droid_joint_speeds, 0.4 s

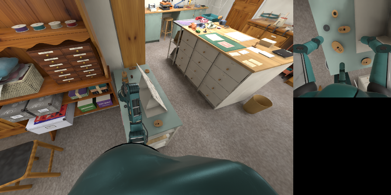R joints 15 26 110 29 -102 126, 544 -94 933, 19 -18 -97, -67 -74 1, 108, tips 0 -62 153, 54 31 152, -54 31 152. Torso joints 653. Base. Head -24 52. Camera 98 -31 1541, 56 -25 -79, -41 -91 0

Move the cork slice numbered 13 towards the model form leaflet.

[0.05, -0.20, -0.33, 0.03, 0.10, -0.46, 0.27, 0.000, 0.000, 0.000, 0.000, 0.000, 0.000, 0.000, 0.000, 0.000, 0.000, 0.000, 0.000, 0.000, 0.00, 0.00]
